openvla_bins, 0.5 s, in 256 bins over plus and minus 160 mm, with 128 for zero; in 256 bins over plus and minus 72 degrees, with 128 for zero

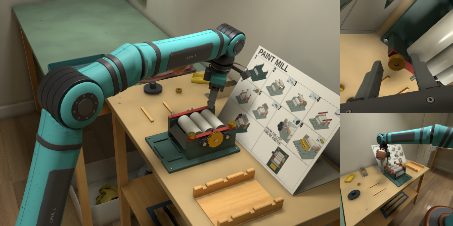R 140 -42 1403, -17 80 57, -15 55 -82, 45. Camera 844, 1 -84 -55

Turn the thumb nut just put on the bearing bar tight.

128 128 129 128 91 103 0
